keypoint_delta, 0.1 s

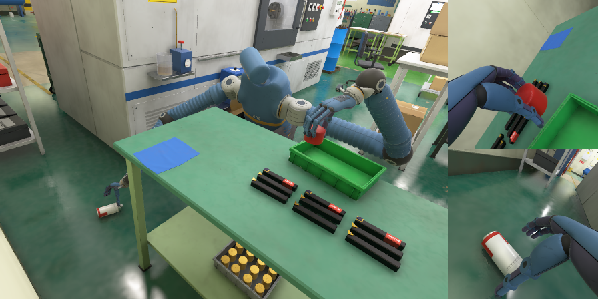R -621 1245 1231, -24 94 -26, -81 -4 58, 116, tips 15 -27 138, 23 111 142, 6 111 142, -10 112 137. L 361 386 766, -23 97 -12, 88 26 40, 69, tips 15 -2 144, 23 -86 143, 6 -86 144, -10 -81 137. Camera 1365, 5 53 84, 100 -10 0

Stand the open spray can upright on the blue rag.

R499507497474495485499497515t500500501i500500499m500500500r500500500 L499500500488497494514505506t502474502i498523496m500513498r500500500
